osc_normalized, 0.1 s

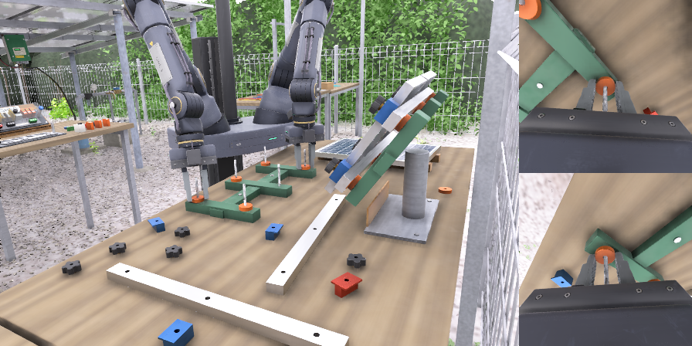R 465 -348 42, 25 -7 -97, 26 97 0, 30. L 405 31 40, 0 0 -100, 26 96 0, 31. Base. Camera 1332 -659 362, -83 47 -29, 51 86 -5

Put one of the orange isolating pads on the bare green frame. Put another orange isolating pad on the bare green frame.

[0.000, 0.000, 0.000, 0.000, 0.000, 0.000, 0.23, 0.000, 0.000, 0.000, 0.000, 0.000, 0.000, 0.23, 0.000, 0.000, 0.000]
